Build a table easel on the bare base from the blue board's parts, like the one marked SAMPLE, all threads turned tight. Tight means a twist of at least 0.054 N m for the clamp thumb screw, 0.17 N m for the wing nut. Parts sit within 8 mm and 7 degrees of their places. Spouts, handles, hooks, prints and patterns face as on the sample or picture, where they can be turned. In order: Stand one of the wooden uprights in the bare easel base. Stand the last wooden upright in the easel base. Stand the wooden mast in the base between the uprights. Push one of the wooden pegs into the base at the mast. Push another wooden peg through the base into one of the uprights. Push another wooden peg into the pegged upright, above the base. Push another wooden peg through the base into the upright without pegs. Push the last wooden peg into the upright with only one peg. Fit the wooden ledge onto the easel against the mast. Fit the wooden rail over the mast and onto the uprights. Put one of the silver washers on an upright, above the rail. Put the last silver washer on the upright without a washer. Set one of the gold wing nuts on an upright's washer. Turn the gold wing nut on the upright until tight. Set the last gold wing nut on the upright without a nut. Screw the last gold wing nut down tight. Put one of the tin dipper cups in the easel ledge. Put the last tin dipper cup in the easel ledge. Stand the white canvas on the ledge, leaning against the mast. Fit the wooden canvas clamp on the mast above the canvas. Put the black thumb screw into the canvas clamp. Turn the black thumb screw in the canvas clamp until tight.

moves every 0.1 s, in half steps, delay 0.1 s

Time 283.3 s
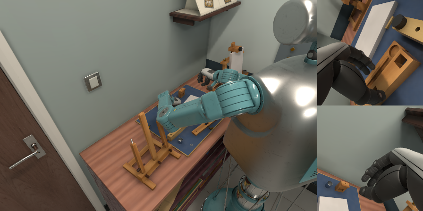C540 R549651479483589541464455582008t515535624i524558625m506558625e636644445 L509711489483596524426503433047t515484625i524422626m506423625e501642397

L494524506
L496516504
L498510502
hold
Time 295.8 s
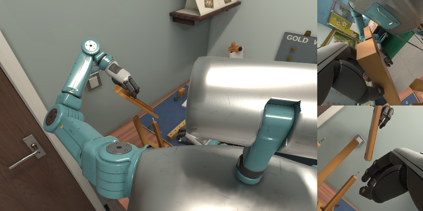C540 R512656379456571555446430548008t515535624i524558625m506558625e616644322 L463609404534594510424521562025t517477624i525432626m506442621e415602358

L515464513e517480519
L515462513e519480519
L517462513e519476519
L517464511e515472515
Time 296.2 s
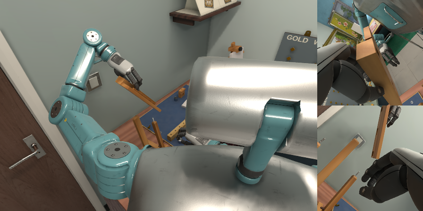C540 R512656379456571555446430548008t515535624i524558625m506558625e616644322 L466602406534594510424521562025t517477624i525432626m506442621e419598363

L515468511
L509476510
L506484506
hold
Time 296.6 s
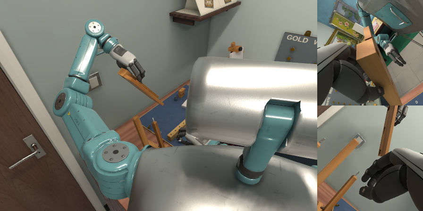C540 R512656379456571555446430548008t515535624i524558625m506558625e616644322 L469596409534594510424521562025t517477624i525432626m506442621e422593366

hold
hold
hold
hold
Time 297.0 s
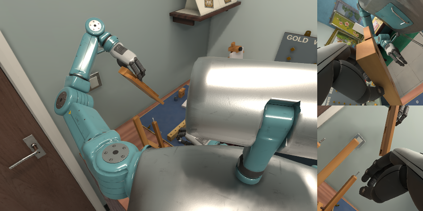C540 R512656379456571555446430548008t515535624i524558625m506558625e616644322 L469595409534594510424521562025t517477624i525432626m506442621e423593367

L502498500
hold
hold
hold
R504488502498502500500 L500488498500496496500
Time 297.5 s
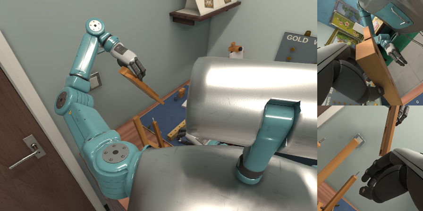C540 R512656379456571555446430548008t515535624i524558625m506558625e616644322 L470595409534594510424521562025t517477624i525432626m506442621e423593367

R508470506498504498500 L502476498498490494500
R517444513496508496500 L502458496494482492500
R523422519492514494500 L504444496491476490500
R527408520490516493500 L504432494491472487500
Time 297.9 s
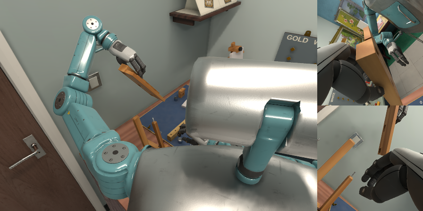C540 R514650381458573555447432550008t515535624i524558625m506558625e617641326 L470590409536593511421524556025t517477624i525432626m506442621e422592366

R529404520490516493500e503426554 L506428494491468485500
R531402522490518493500e501420552 L506428494491468485500
R531402522490518493500e495418548 L506428494491468485500
R529400522490516493500 L506428494491468485500
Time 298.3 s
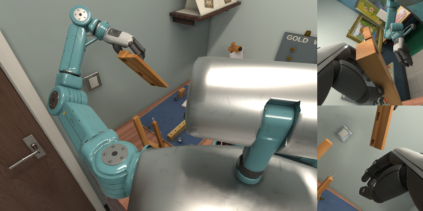C540 R520630386469579553451439562008t515535624i524558625m506558625e618626336 L472576408542590513413535535025t517477624i525432626m506442621e419588364

R529400524490516493500 L506428494491468485500
R529402524490518493500 L506428494491468485500
R529402522490518493500 L506428494491468485500
R529406522490516493500e487414521 L506430492491470487500e489476491
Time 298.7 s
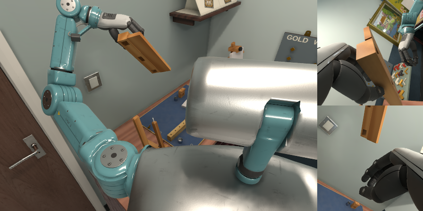C540 R527609390480584550456446572008t515535624i524558625m506558625e616609344 L473561407548586518412546511025t517477624i525432626m506442621e417585362

R527414520490514493500 L506436494491474487500e493474488
R521436515494512494500 L504452496493480490500e495482490
R513460509496508498500 L502470498496486494500e498490494
R506480506 L500486498e500500498
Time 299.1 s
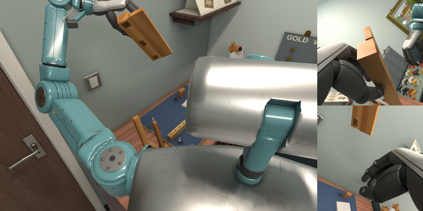C540 R533592394489588546462454580008t515535624i524558625m506558625e613593348 L474548406551583522416554492025t517477624i525432626m506442621e416580360

L500494500500498498500
hold
hold
B501499501
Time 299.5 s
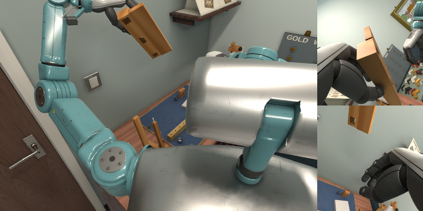C540 R534589395490589545463455581008t515535624i524558625m506558625e613591348 L474546406551583523417554488025t517477624i525432626m506442621e417579360

Lt503480495 B507495508
B519488521
L504500504 B531480535
B541473546
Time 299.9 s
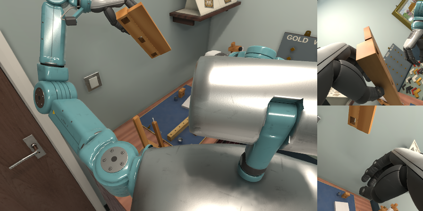C540 R533589397488589545460454580008t515535624i524558625m506558625e614591353 L473546406551582525418555486025t516478624i525433626m506442621e418579360

R504502506500500500500 B547470552
B548470553
B544473550
B536477541
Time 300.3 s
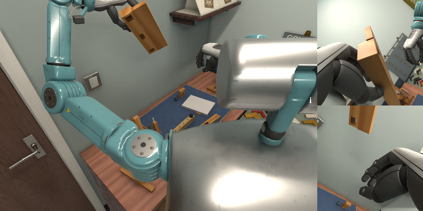C540 R533589414482589543449454573008t515535624i524558625m506558625e619591382 L473546414546583532420554474025t516478624i525433626m506442621e424579359

B525484529
B512493514
hold
hold
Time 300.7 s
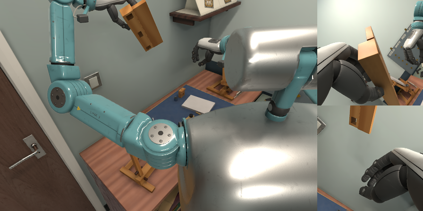C540 R531589425478589541442455568008t515535624i524558625m506558625e619591400 L471546420543583536423554466025t516478624i525433626m506442621e427579359

hold
hold
hold
hold
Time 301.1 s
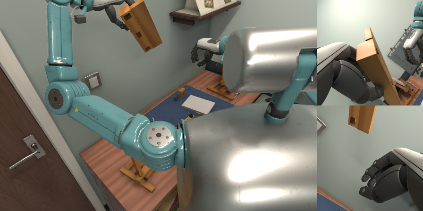C540 R530589424478589541442454568008t515535624i524558625m506558625e619591400 L470546418543583536423555467025t516478624i525433626m506442621e427579358

hold
hold
R502506500e496512500 L502504500e504512506
R500516502e492526502 L500514502e505520514
